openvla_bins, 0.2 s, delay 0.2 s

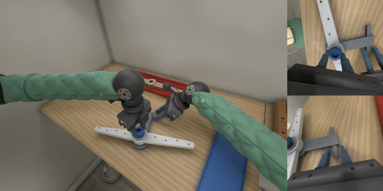R 63 88 635, -62 46 63, 26 -64 72, 32. L -18 130 515, 11 76 64, 65 -54 54, 35. Camera 499, -10 -76 -64

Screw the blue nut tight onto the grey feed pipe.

128 128 128 128 128 128 0 128 128 128 128 128 128 0
